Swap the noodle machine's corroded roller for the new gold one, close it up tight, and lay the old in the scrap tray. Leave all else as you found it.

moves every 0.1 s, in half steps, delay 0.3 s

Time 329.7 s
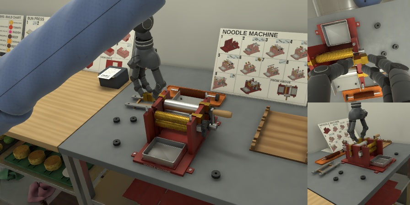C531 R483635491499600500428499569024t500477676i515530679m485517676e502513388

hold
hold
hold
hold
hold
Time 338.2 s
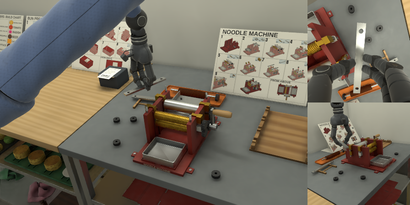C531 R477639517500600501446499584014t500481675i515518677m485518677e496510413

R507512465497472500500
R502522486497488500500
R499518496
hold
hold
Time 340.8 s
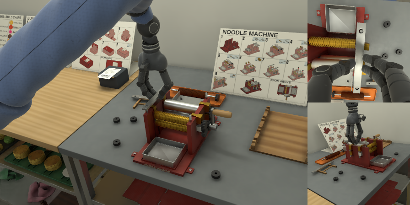C531 R488641497500600500412500548014t500481675i515518677m485518677e497507397

Rt500499500i500501500m500501500
R498496497t500498500i500502500m500502500
Rt500497500i500503500m500503500
Rt500497500i500504500m500504500
hold
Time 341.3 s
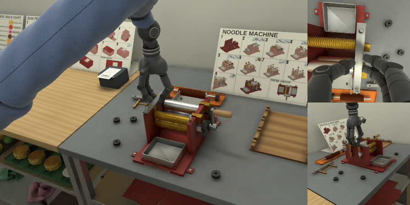C531 R488644497500600500412500548016t500480676i515518678m485518678e499509399

Ri500503500m500503500
Rt500498500i500502500m500502500
Rm500502500
Rt500498501i500501500
hold
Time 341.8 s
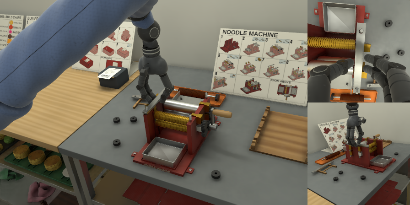C531 R488644497500600500412500548025t500476676i515524678m485523678e499509398

hold
R499472498
R498448504502504499500t500499500i500502500m500501500e485476493
R491444529502522499500e484482516
R485458555500540500500e495504548
R486484577498548501500e509532570
R486504587498550501500
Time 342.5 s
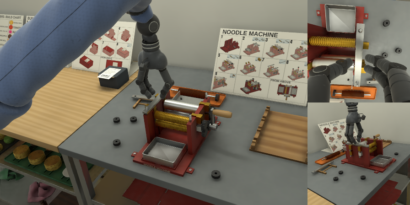C531 R488638498500600500414500551029t500473677i515525678m485525678e497506397

R486514587500552500500
R483516586502552499500
R482520582503552500500e474502590
R482526582503552500500e465498592
R482530584503554500500e474518590
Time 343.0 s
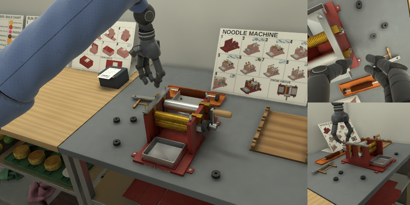C531 R484637520500600499445501583030t500473677i515526678m485526678e496510415

R485538585503556500500
R486546584503558500500
R487556581503558500500
R486562574503558498500
R488566558503554498500
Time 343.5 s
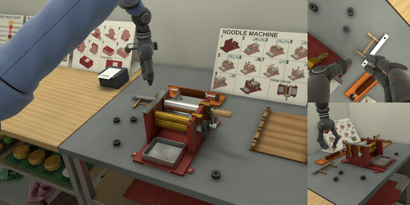C531 R480646543500600499492501600031t500473677i515526678m485526678e488512440

R491564539504546499500
R497552517504528499500
R498534501503512500500
R498514497
hold
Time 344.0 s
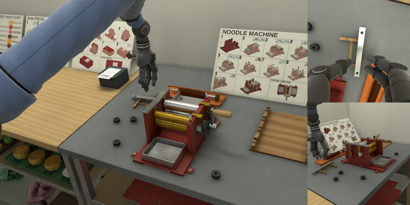C531 R477664559500600499538501592031t500473677i515526678m485526678e484526459

hold
hold
R498514497i500499500
R498532497
R498542497500498500500
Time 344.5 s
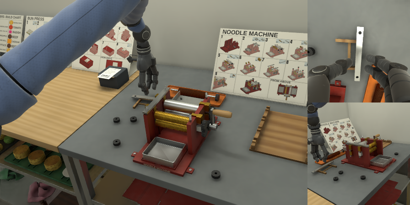C531 R477667559500600499540501591031t500473677i515526678m485526678e485529460

R498538497t500505500i500496500m500496500
R498530497i500495500m500495500
R496522495t500506500m500495500
R498508497t500505500i500495500m500495500
Rt500504500i500495500m500495500
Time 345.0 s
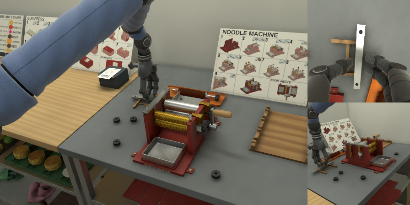C531 R477676559500600499540501592026t500475677i515524678m485524678e485533463

Rt500502499i500499499m500498499
Rt500510495i500493497m500493497
Rt500518492i500487495m500487495
Rt500521491i500485494m500485494
Rt500521491i500484494m500483494
Rt500521490i500483493m500482493
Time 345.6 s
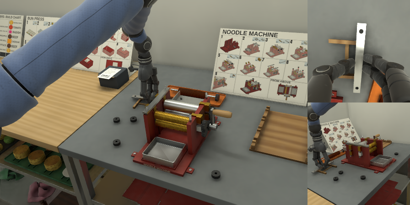C531 R477679559500600499540501592017t500480677i515520678m485519678e486535463

hold
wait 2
R499470498502498499500
R499442496502494499500
R503410488500480500500
R507392475500464500500
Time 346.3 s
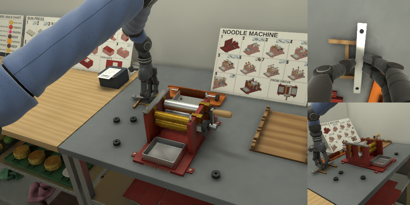C531 R477679559500600499540501592014t500482675i515519677m485519678e486535463

R517386458500456500500
R528392443499454498500
R537406429497456500500
R540418422497456500500e521468426
R541432416497458500500e524476424
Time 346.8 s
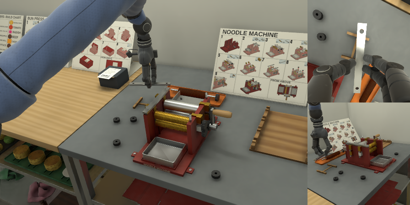C531 R479657554500600501518499598014t500482675i515519677m485519678e487522452

R540442415497460500500e518476426
R541450414499462498500
R543456412498462497500e509476427
R543460410496460498500e488450435
R546464406497458500500e479444434
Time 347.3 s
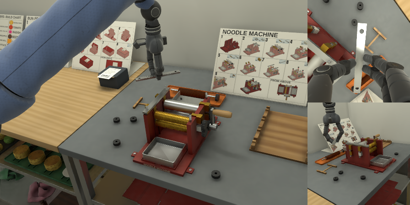C531 R490638535499600501479499598014t500482675i515519677m485519678e493513429

R549466401499458498500e488458422
R552474394499458498500e496476419
R557480390497456500500e494476420
R555490392497454500500e492480427
R551496397499456498500e489480434
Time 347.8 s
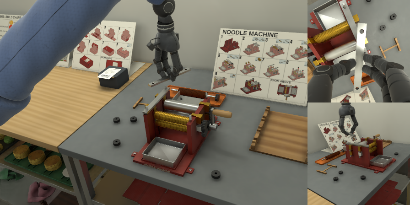C531 R504628508500600501442499581014t500482675i515519677m485519678e492502405

R541510414499462498500
R531522433499470498500
R518532463499482498500
R507528485499492498500
R498516497
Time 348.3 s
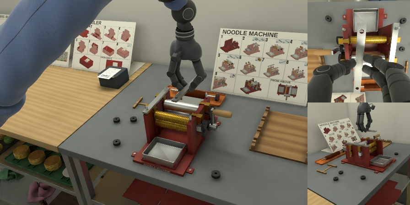C531 R517628483500600501415499553014t500482675i515519677m485519678e490496384

R496502498
hold
R498494497
hold
hold
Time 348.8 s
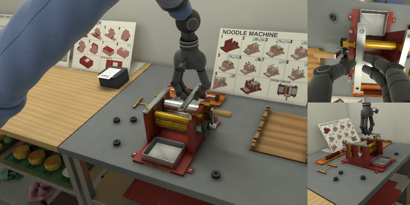C531 R519634479500600500412500548014t500482675i515519677m485519678e491498382

hold
R497498500
hold
hold
hold
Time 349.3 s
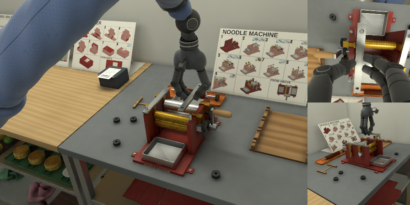C531 R519634479500600500413500548014t500482675i515519677m485519678e492498382

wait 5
R498494497
Rt500520491i500482493m500481492
R498494497
hold
hold
R509500491
R518506484
R524510482
R524508482
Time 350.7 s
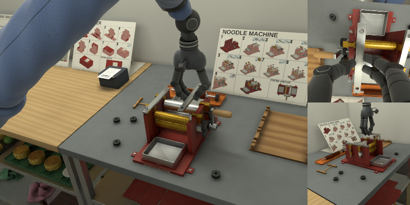C531 R519634479500600500413500548014t500482676i515519677m485518678e492498382

R516508488
R504508492
R498508497
R496508498
hold
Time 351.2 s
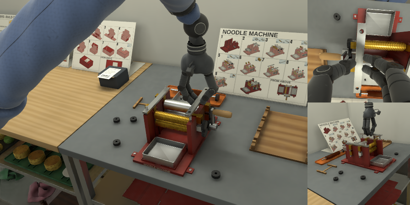C531 R525637476500600500413500548014t500482676i515519677m485518678e493500381

hold
hold
R498504497
R498514497
R499516498
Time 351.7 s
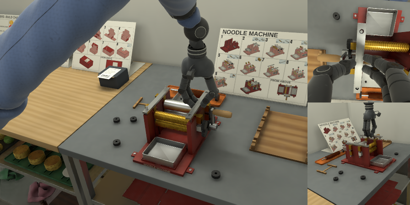C531 R525640476500600500413500548014t500482676i515519677m485518678e494501381

R499514498t500515494i500486495m500486494
R498506497t500505498i500495498m500495498
Rt500499500i500501500m500501500
Rt500498500i500502500m500502500
Rt500498500i500504500m500503500
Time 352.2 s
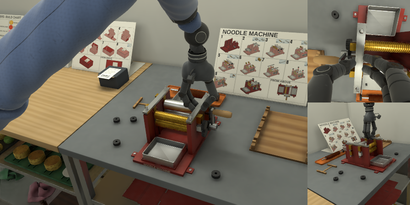C531 R525644476500600500413500548014t500482676i515519677m485518677e495503382

Rt500497500i500504500m500504500
hold
Rt500497500i500501500
Rt500497500i500501500
Rm500501500
Rt500498500
